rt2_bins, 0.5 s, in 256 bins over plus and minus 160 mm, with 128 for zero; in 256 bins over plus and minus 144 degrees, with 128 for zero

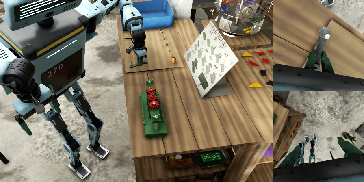R 407 -303 390, 0 0 -100, 0 -100 0, 110. L 232 462 67, 1 1 -100, -88 47 0, 18. Base. Camera 982 -477 1012, -46 54 -71, 79 61 -4

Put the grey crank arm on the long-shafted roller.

0 128 128 128 128 128 128 0 196 89 172 128 128 124 255 128 128 128
